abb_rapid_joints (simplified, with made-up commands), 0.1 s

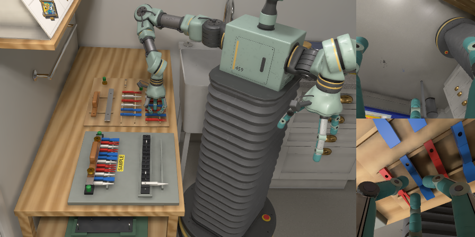R joints 80 92 -125 141 -148 75 57, 201 -393 850, 0 0 -100, -94 34 0, 25, tips 0 -21 146, 18 10 147, -18 10 147. L joints 131 46 -114 75 -112 131 -111, 511 366 1260, 0 0 -100, 0 -100 0, 142, tips 0 82 147, 71 -41 147, -71 -41 147. Torso joints 423. Base. Camera 1352 494 1818, -69 -45 -57, -59 81 7
T_ROB_R: MoveAbsJ [79.8,91.6,-124.5,140.6,-148.4,74.7,57.1], v10, fine, tool0;
T_ROB_R: g_MoveTo 25.1;
T_ROB_R: Set_thumb [0.0,-20.6,146.4];
T_ROB_R: Set_index [18.0,10.4,146.9];
T_ROB_R: Set_middle [-17.8,9.8,146.7];
T_ROB_L: MoveAbsJ [131.1,45.7,-114.1,74.6,-112.3,130.5,-111.5], v10, fine, tool0;
T_ROB_L: g_MoveTo 142.1;
T_ROB_L: Set_thumb [0.0,82.0,146.6];
T_ROB_L: Set_index [71.1,-41.1,146.5];
T_ROB_L: Set_middle [-71.1,-41.1,146.5];
Set_torso [423.3];
Set_base [0.0,0.0,0.0];

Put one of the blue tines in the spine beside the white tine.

T_ROB_R: MoveAbsJ [78.5,90.3,-125.7,139.1,-149.4,72.3,58.6], v60, fine, tool0;
T_ROB_R: Set_thumb [0.0,-20.0,146.4];
T_ROB_R: Set_index [17.9,10.4,147.0];
T_ROB_R: Set_middle [-17.6,9.6,146.6];
Set_base [-0.1,-0.3,0.0];
